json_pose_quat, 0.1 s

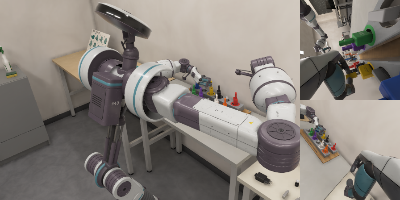R 535 -402 324, 0 -1 -100, 97 25 0, 15, tips 25 33 133, 26 83 135, 9 54 93. L 851 91 143, 60 -73 -34, 76 64 -4, 5, tips 24 -39 133, 27 -72 136, 9 -56 80. Base. Camera -563 -899 1008, 56 67 -50, 73 -68 -9
{"right": {"position": [0.535, -0.402, 0.324], "rotation": [0.001, 0.611, 0.791, -0.003], "gripper": 0.015, "thumb": [0.025, 0.033, 0.133], "index": [0.026, 0.083, 0.135], "middle": [0.009, 0.054, 0.093]}, "left": {"position": [0.851, 0.091, 0.143], "rotation": [0.514, 0.334, 0.747, -0.257], "gripper": 0.005, "thumb": [0.024, -0.039, 0.133], "index": [0.027, -0.072, 0.136], "middle": [0.009, -0.056, 0.080]}, "base": [0.000, 0.000, 0.000]}

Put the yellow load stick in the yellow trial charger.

{"right": {"position": [0.534, -0.402, 0.324], "thumb": [0.025, 0.034, 0.133], "index": [0.026, 0.083, 0.136]}, "left": {"position": [0.851, 0.090, 0.141], "rotation": [0.517, 0.336, 0.745, -0.254], "gripper": 0.000, "thumb": [0.025, -0.043, 0.132], "index": [0.028, -0.068, 0.134]}}
